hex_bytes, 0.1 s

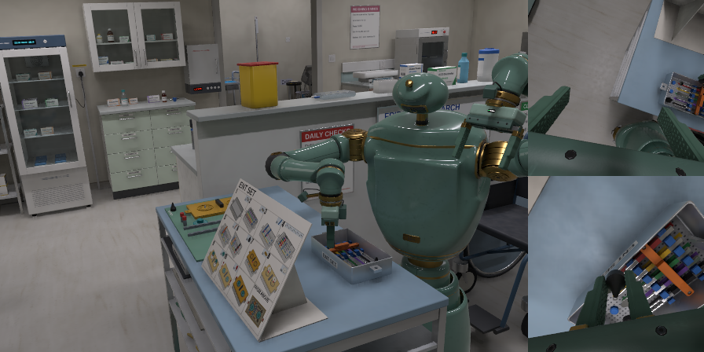R 170 590 1246, 0 100 1, 19 -1 98, 23. L 481 290 1015, -39 90 -22, -50 -1 87, 110. Base. Camera 679, -1 29 96, 100 5 0

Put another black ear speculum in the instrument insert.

71774D80D7FF7FE7CCE15800800800800800800000800800800
